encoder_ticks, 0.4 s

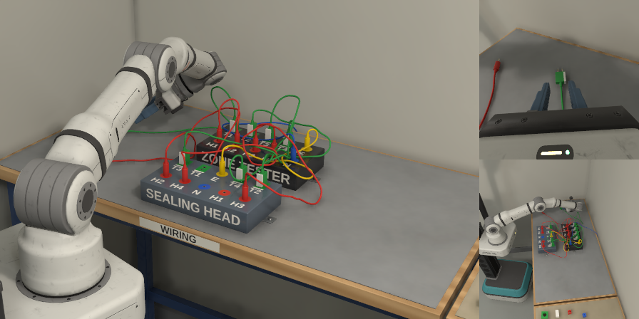R joints -26 70 44 50 93 59, 589 451 53, -61 55 -57, 68 74 -1, 33. Torso joints 481. Base. Camera -534 -1001 805, 65 63 -43, 70 -71 2
1749,2839,2553,2618,3102,2719,33,481,0,0,2048

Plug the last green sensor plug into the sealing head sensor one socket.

1743,2844,2559,2631,3091,2717,33,481,0,0,2048
